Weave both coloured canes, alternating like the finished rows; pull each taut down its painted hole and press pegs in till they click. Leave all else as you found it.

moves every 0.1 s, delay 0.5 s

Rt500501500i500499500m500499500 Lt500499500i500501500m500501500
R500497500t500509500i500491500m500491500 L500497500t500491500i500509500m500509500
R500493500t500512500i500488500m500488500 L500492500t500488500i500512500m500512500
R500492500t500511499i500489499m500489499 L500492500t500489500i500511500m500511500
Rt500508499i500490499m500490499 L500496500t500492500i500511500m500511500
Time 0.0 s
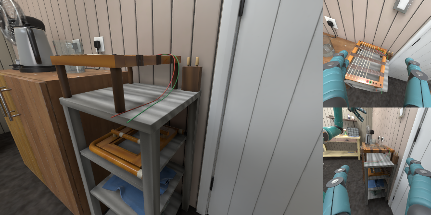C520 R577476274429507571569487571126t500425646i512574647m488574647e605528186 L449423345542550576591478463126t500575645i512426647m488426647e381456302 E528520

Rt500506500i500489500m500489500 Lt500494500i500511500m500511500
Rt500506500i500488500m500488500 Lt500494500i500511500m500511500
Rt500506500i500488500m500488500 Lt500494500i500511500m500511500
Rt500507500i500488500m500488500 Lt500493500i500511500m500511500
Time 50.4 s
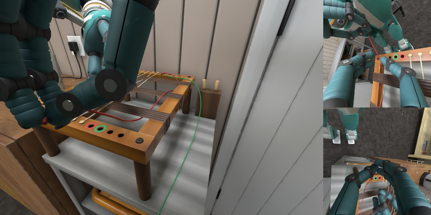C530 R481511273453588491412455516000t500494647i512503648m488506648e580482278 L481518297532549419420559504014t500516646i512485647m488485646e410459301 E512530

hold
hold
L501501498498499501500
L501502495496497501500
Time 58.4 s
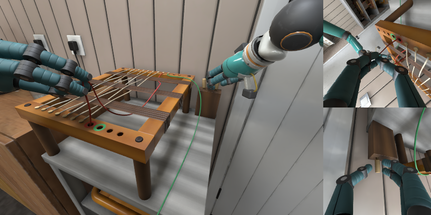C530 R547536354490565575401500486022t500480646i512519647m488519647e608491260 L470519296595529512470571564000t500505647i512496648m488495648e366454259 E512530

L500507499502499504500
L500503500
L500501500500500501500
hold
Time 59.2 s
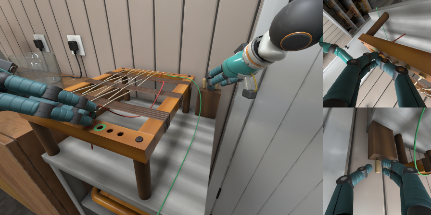C530 R547536354490565575401500486022t500480646i512519647m488519647e608491260 L469528296588544517458558570000t500505647i512496648m488495648e367456259 E512530

Rt500506500i500495500m500494500 L500497497t500511499i500490499m500491499
Rt500506500i500495500m500494500 L496495495t500512500i500489500m500490500
Rt500501500i500495500m500499500 L491492493t500507500i500493500
Rt500500499i500495500 L485489492502500500500m500497500
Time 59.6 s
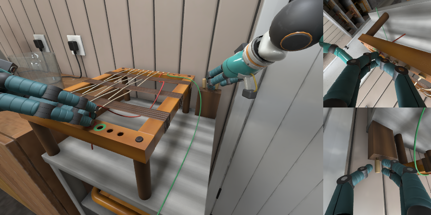C530 R547536354490565575401500486013t500485646i512516647m488515647e608491260 L469528296588544517458558570000t500505646i512495647m488494647e367456259 E512530

R500500500i500495500 L481490490504500499500
R500499500t500506498i500499499m500495498 L481498488509500498500
R500498500t500508498m500494498 L484507488514500498500
R500496500t500507498 L487515491518500498500
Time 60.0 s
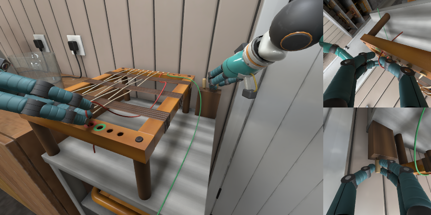C530 R547536354490565575401500486007t500488646i512511647m488512648e608491260 L468526294588544518458557570013t500516646i512486647m488485646e366453256 E512530

R500492501i500497498 L491520495521499498500
R500489500 L493523497522498499500
R497482497498497499500 L494528499525497500500
R492475492497493498500 L495532502529497500500e500543513
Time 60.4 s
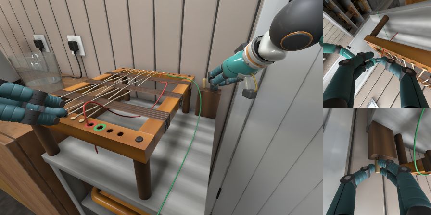C530 R547536354490565575401500486006t500488646i512510647m488512647e608491260 L460524289589540523458549576014t500516646i512485647m488485646e365447250 E512530

R485468485495487496500i500498500 L499530504529496501500
R478465478493481494500 L503525506526495502500
R471472471492477494500m500494498 L505518505519496502500
R466478466492476495500t500506498i500497499 L505508504512497501500
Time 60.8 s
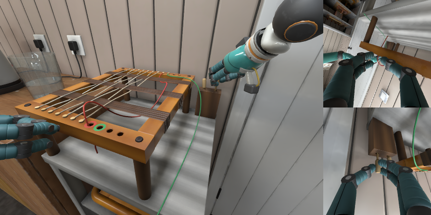C530 R546531354489566574401501485005t500489646i512510646m488512647e608488260 L457534288589528536457523587015t500516646i512485647m488485646e364457253 E512530

R462485463493475495500m500493498 L503503502
R462489462494475496500 L501501501
R460490461495474497500
R460490461495473498500
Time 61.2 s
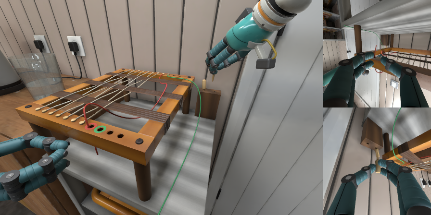C530 R537518345477573564408505460005t500489646i512510646m488512647e610476262 L457545291586514549452490587015t500516646i512485647m488485646e365476256 E512530

R459490461496473499500
R461491462497474501500
R460492462497474502500
R460493462498474503500
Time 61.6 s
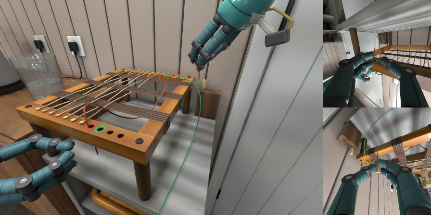C530 R518512326459581542433506426005t500489646i512510646m488512648e608470265 L458546291585512551451486586015t500516646i512485647m488485646e365479256 E512530

R461497463499475503500
R465501465499477504500
R473502473499482504500
R483501484499489503500
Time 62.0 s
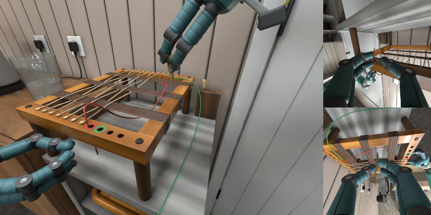C530 R503509311448582523462502407005t500489646i512510646m488512648e602469269 L458546291585512551451486586015t500516646i512485647m488485646e365479256 E512530

R491501492
R496501497500498501500
R499500499
Re500496502
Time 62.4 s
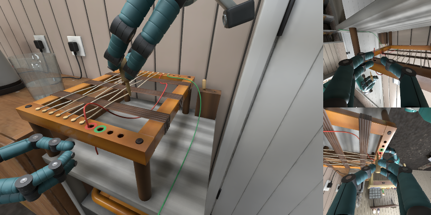C530 R487509296440580503494500400005t500489646i512510646m488512648e594473274 L458546291585512551451486586015t500516646i512485647m488485646e365479256 E512530

R500500500
hold
hold
hold
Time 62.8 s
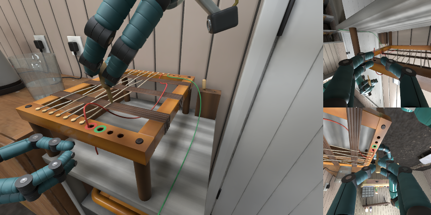C530 R485509293438579500500499400005t500489646i512510646m488512648e592474274 L458546291585512551451486586015t500516646i512485647m488485646e365478256 E512530

L503501501500503500500
L507501502500505499500
L512502505500508498500
L515502506500510498500
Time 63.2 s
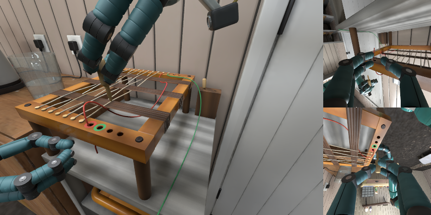C530 R485508293438579500500500400005t500489646i512510646m488512648e593472275 L458545291585512551451486586015t500516646i512485647m488485646e365478257 E512530

L516502506500509498500
L515501506500506498500
L512501504500503499500
L507500502
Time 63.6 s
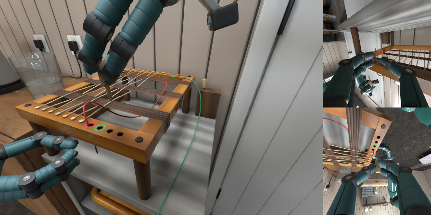C530 R485508293438579500500499400005t500489646i512510646m488512648e593472275 L462546293590510543458487590015t500516646i512485647m488485646e366479259 E512530

L503500501
L501500501
hold
hold
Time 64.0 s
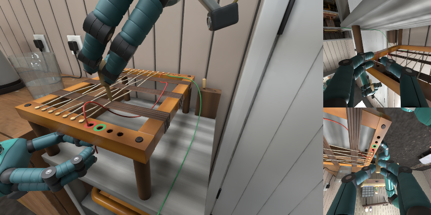C530 R485508293438579500500499400005t500489646i512510646m488512648e593472275 L467546294593509536465488593015t500516646i512485647m488485646e369482263 E512530

hold
Lt500495500i500505500m500504500
hold
Lt500495500i500505500m500504500
Lt500495500i500505500m500504500
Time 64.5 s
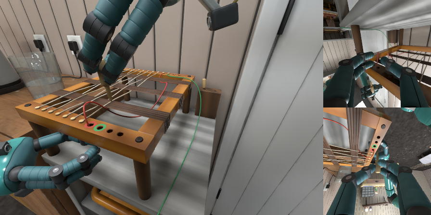C530 R485508293438579500500499400005t500489646i512510646m488512648e593472275 L468546295593509536465488593015t500516646i512485647m488485646e369483263 E512530

Lt500495500i500505500m500504500
Lt500495500i500505500m500504500
Lt500495500i500505500m500505500
Lt500494500i500506500m500505500
Lt500494499i500506499m500505500
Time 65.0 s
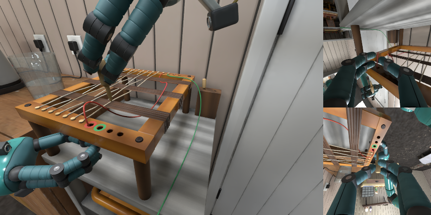C530 R485508293438579500500499400005t500489646i512510646m488512648e593472275 L468546295593509536465488593004t500510646i512490647m488489646e369483263 E512530

Lt500497499i500506499m500506500
L499502500500499502500t500495498i500504498m500503499
L495504499500498505500t500490496i500507497m500506497
R497501501 L490507498500496510500t500486493i500510495m500508495
R492504503500500502500 L485509498501494514500t500485493i500512495m500510495
R486507504500500504500 L480511498501493517500e493482491
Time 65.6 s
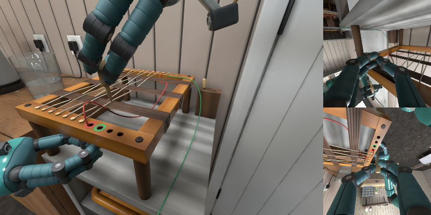C530 R485508293438579500500499400005t500489646i512510646m488512648e593472275 L468546295593509536465488593000t500506647i512495648m488493648e369483263 E512530

R482509506501500505500 L477510498501492518500t500486493
R481511507501500505500 L476508497501492519500
R483513506500500504500 L476508496501492519500
R488512504500500503500 L479506497501493516500
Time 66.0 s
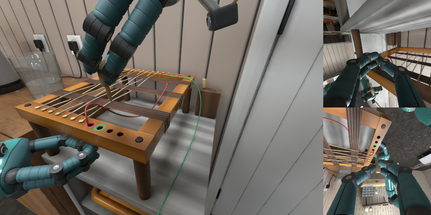C530 R484509294438578500500499400005t500489646i512510646m488512648e591473275 L465549294590518540463484591000t500505647i512496648m488496647e367479260 E512530

R493508502501500502500 L486504498500495512500
R497504501 L491503499500496508500
R499503500500500501500 L492503499500497506500
R499504500 L493503499500498506500e504494508
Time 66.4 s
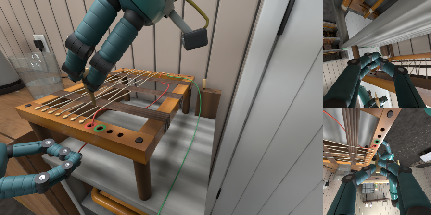C530 R475514296432574500500500400005t500489646i512510646m488512648e587479276 L453554293574543552458470586000t500503646i512498647m488496646e364471256 E512530

R499504500 L494503499500498507500e508490518
R499502501 L496503500500498505500e513492525
L496503499500498504500e514491527
L494502499500498505500e515490526
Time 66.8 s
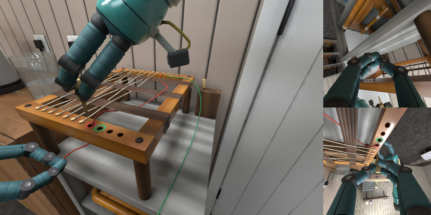C530 R474516297431572500500501400005t500489646i512510646m488512648e585482276 L449555293565551556457464583000t500503646i512497647m488496646e364468255 E512530

R500501500 L494500500500499504500e512493517
R500501500 L496500500
L498501500500500501500
L500500500
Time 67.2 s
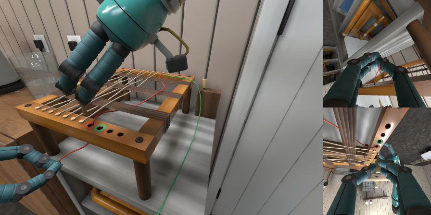C530 R473517297431572500500500400005t500489646i512510646m488512648e585482276 L446557292558557558457461581000t500503646i512497647m488496646e368464264 E512530

hold
hold
hold
L499501500
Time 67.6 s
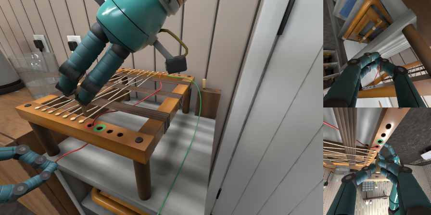C530 R473518297431572500500500400005t500489646i512510646m488512648e585483276 L444557292555559559458459581000t500503646i512497647m488496646e371462268 E512530

L498501500
L497502500
L496503499
L496503499e497502495
L496503500e497503494
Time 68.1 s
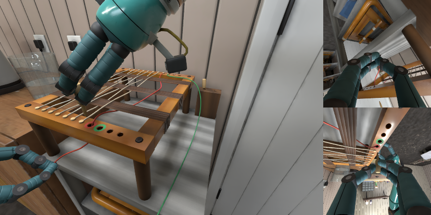C530 R473518297431572500500500400005t500489646i512510646m488512648e585482276 L444557292555559559458459581000t500503646i512497647m488496646e371462268 E512530

L495503500
L495503499
L496503499
L495504499e497502495
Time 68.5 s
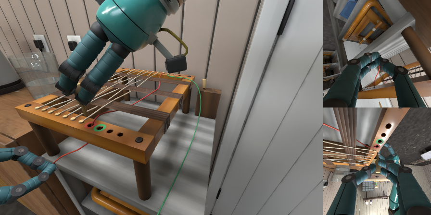C530 R473518297431572500500500400005t500489646i512510646m488512648e585482276 L443558292555559559458459581000t500503646i512497647m488496646e370462267 E512530

L495503500e497502494
L495503500e497501495
L495503500
L495504499
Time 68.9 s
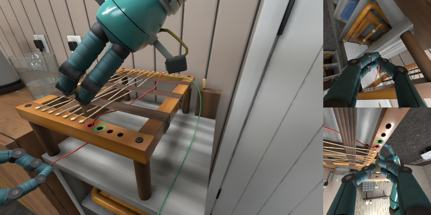C530 R473518297431572500500500400005t500489646i512510646m488512648e585483276 L441559292555559559458459581000t500503646i512497647m488496646e370463266 E512530

R500500500 L500500500
hold
hold
hold
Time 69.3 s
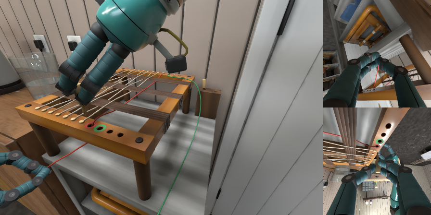C530 R473518297431572500500500400005t500489646i512510646m488512648e585483276 L439561292555559559458459581000t500503646i512497647m488496646e368463264 E512530

hold
hold
hold
L499500500
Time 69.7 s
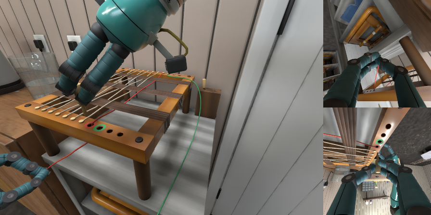C530 R473518297431572500500500400005t500489646i512510646m488512648e585483276 L439561292555559559458459581000t500503646i512497647m488496646e368463264 E512530

L498501500
hold
L498502500
L497502500
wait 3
R500501500
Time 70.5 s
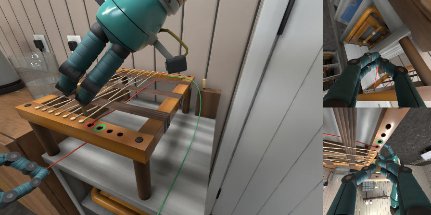C530 R473518297431572500500500400005t500489646i512510646m488512648e585483276 L439561292555559559458459581000t500503646i512497647m488496646e368463264 E512530

R500503500 L497502499
R501505500
R501506500499500500500
R501507500 L498501500
R500507500
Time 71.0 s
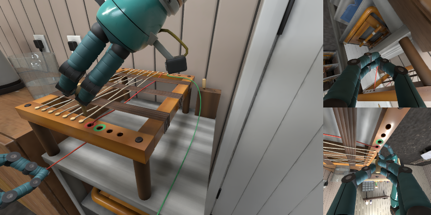C530 R473518297431572500500500400005t500489646i512510646m488512648e585483276 L439561292556559559458459581000t500503646i512497647m488496646e368463264 E512530

R500507500 L497501500
R500506500
R500504500
R500503500
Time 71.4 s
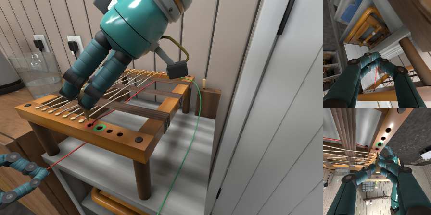C530 R474521297431572499500499400005t500489646i512510646m488512648e585484276 L438561292556559559458459581000t500503646i512497647m488496647e368463264 E512530

hold
hold
hold
R499501500t500511496i500493497m500488495
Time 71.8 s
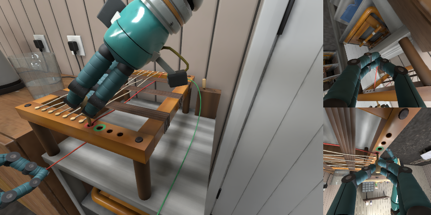C530 R474523297431572500500499400005t500489646i512510646m488512648e585486275 L438561292556558559458459581000t500503646i512497647m488496647e368463264 E512530

R499504500t500518491i500487494m500483492
R499507500t500523488i500483492m500479490
R500508500m500479490
R500509500i500482491
R500508500m500478489
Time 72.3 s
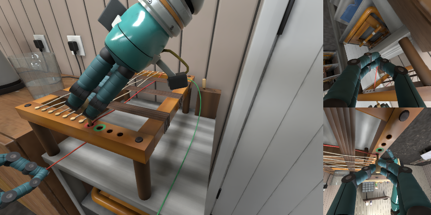C530 R474523297431572500500499400004t500489646i512509646m488512647e585486275 L438561292556558559458458581000t500503646i512497647m488496647e368463264 E512530

R500509500
R500511501
R499512501
R500511501
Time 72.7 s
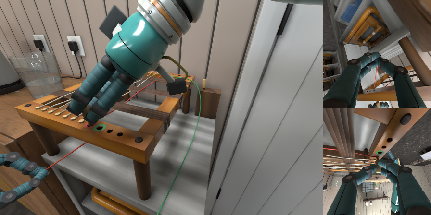C530 R474526297430572500500499400003t500491645i512509646m488511647e585488275 L438561292556558559458458581000t500503646i512497647m488496647e368463264 E512530

R500511500
R500513500 L497502500
R500515500t500522488i500483492m500480491
R500516500
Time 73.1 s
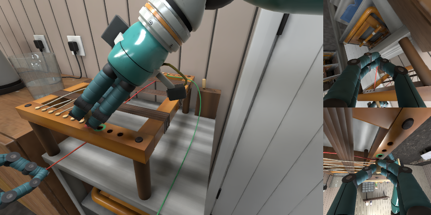C530 R474528297430572499500499400003t500491645i512509646m488511647e585489274 L438561292556559559458458581000t500503646i512497647m488496647e368463264 E512530

R500517500
hold
hold
hold
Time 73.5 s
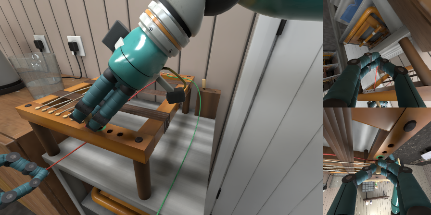C530 R473528297429571500500500400003t500491645i512510646m488511647e585490274 L438561292556558559458458581000t500503646i512497647m488496647e368463264 E512530

R501518500
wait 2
R501515500t500512495i500491497m500489496 Lt500490495i500508496m500507497
R501512499t500501500i500499500m500499500 L498501500t500499497i500499497m500500498
R501508499t500498500i500502500m500501500 Lt500509499i500490499m500492500
R502504498t500497500i500503500m500503500 Lt500513500i500487500m500489500
R502502498t500497499i500505500m500503499 L497499498t500513500i500487501m500490500
R502499499t500497499i500506501m500503499 L498495496t500508500m500494500
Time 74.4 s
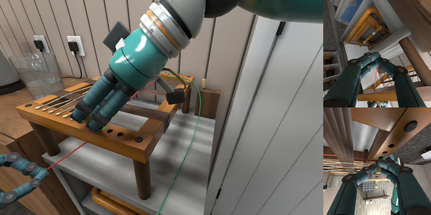C530 R473528298429570500500500400003t500491645i512510646m488511647e585490274 L438561292556558559458458581000t500503646i512497647m488496647e368464264 E512530

R501497499i500507502 L494490492t500502500i500498500m500498500
R500495499t500498500 L491486489500500499500
R501490499499501500500i500500501 L492484487499502494500
R503484500498504499500t500499501 L497484487498504489500
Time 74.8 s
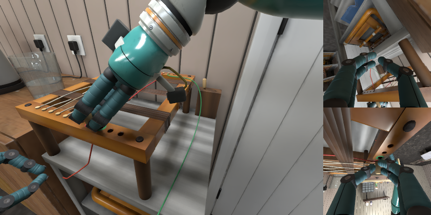C530 R474528297431572500500499400009t500487645i512511644m488515647e586489274 L438561291555559559458459581014t500516645i512485646m488485646e368463264 E512530

R508483500493510498500t500499501i500499500m500499500 L506487489496507482500
R513486499488517498500 L515491492494509476500
R519490498484524498500 L520493493493511473500
R523492498481529498500 L522492493494512472500
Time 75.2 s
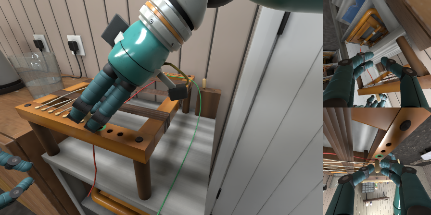C530 R474526296431572500499499400014t500485645i512516646m488516647e586488274 L435555287558557558457460581016t500517645i512484646m488484646e365457257 E512530

R525494497479532499500 L521490493495512475500
R526495497479533499500 L519487494498512481500
R526495497480533500500 L516481496504510493500
R526495497480534500500 L513476498509509503500
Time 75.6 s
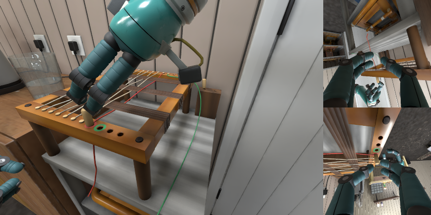C530 R481519296434575506470481406014t500484646i512515646m488516647e591483274 L442550283583535544459483590015t500517645i512484646m488484646e366459258 E512530

R526495497481535501500 L511471500513509510500
R525496499481535502500 L511470501516509514500
R524499503482535504500 L511470504517510515500
R524502506482535505500 L512471506516511514500
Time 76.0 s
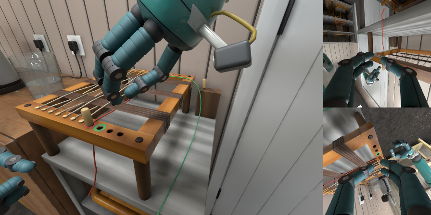C530 R491517295438577513436460435014t500484646i512515646m488515647e599481269 L449544280594517531470491595015t500517645i512484646m488484646e368465263 E512530

R524504508483535505500 L513472509515511513500
R523506509484535505500 L513473512515512513500
R523506510485535506500e511504489 L512474515516513513500
R522506510486535508500e510505488 L512475516515513512500
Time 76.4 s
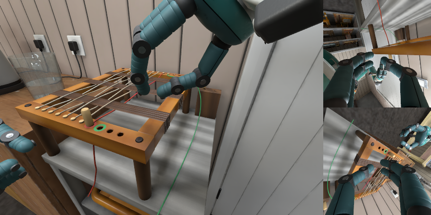C530 R502515295444580522417446487014t500484646i512515646m488515647e606481265 L454531281593528523487467593015t500517645i512484646m488484646e365451254 E512530

R523506511486535508500 L516476515515513511500
R523506511487535509500 L519478513514514511500
R523507510487536510500 L524481510514515511500
R522507510488536511500 L527484509514516510500
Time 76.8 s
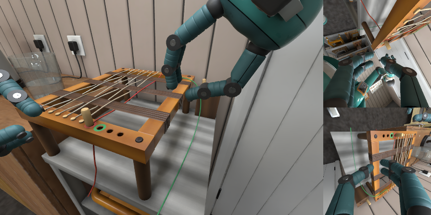C530 R514517300452582532434442547014t500484646i512515646m488515647e611483260 L460519286589544514515444581015t500517645i512484646m488484646e365443245 E512530

R519509511489535511500 L528486509513516510500
R516512512490536512500 L528487511513517510500
R511515513491535513500 L527488513512517509500
R508519514491535513500 L527489515512518509500
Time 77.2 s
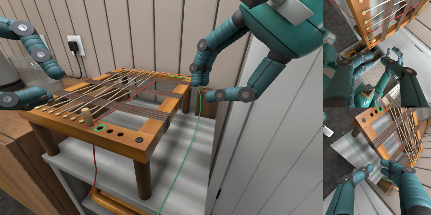C530 R523520304458582539471447580014t500484646i512515646m488515647e615487254 L467511291583555507538434565015t500517645i512484646m488484646e366442249 E512530

R505521514492535514500 L526489515512518508500
R503522514493535515500 L527488515511519508500
R501523512494535515500e484530494 L527488515510519507500
R499524510494535516500e482531493 L527488515510520507500
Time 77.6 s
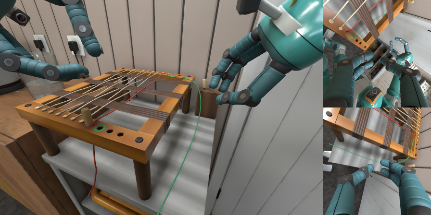C530 R530526310466581548531462587014t500484646i512515646m488515647e615494250 L480504296574567497564432535015t500517645i512484646m488484646e371446264 E512530

R498524509495535517500 L526489514509520507500
R497524508496533517500 L526490513508519506500
R496523508497532517500 L524490512507518505500
R496522508498530516500 L520491511506516504500
